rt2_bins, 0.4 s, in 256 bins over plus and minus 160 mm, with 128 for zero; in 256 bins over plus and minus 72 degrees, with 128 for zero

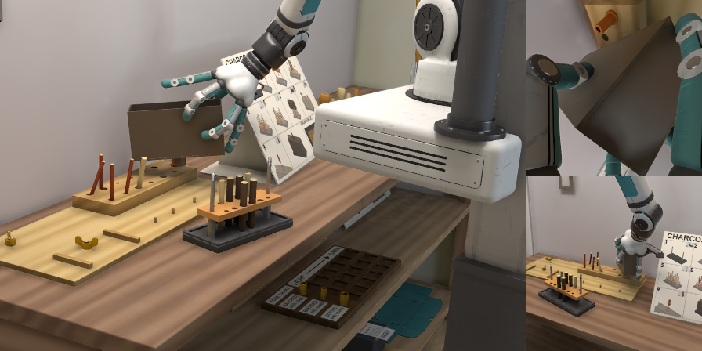R 686 -108 154, 49 49 -73, -69 73 3, 73, tips 0 -47 146, 92 -29 144, 26 34 146, -27 34 146, -98 -32 141. Base. Camera -531 1188 580, 60 -75 -29, -77 -64 6

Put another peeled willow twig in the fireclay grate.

0 128 129 129 128 128 128 162 128 128 128 128 128 128 128 128 128 128 128 128 128 128 128 128 128 128
